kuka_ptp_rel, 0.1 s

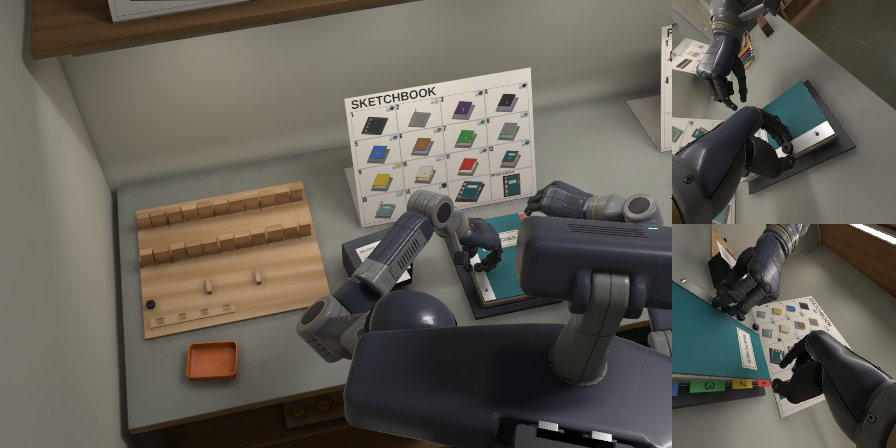R joints 2 49 -19 42 78 -61 -98, 658 27 97, 38 41 -83, 4 89 45, 9, tips 15 30 124, 15 64 126, 6 44 74, -10 40 66, -21 39 60. L joints 44 47 -69 81 66 -69 -39, 527 133 63, 0 1 -100, -48 88 1, 20, tips 14 -30 124, 24 -64 125, 7 -65 125, -10 -42 56, -22 -42 51. Torso joints 602. Base. Camera -494 141 1422, 61 18 -77, 23 -97 -4

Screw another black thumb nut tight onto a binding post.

L: PTP_REL {A1 0.49, A2 -3.17, A3 -0.60, A4 3.90, A5 -10.63, A6 0.21, A7 13.56}
L: GRIP(19.9)
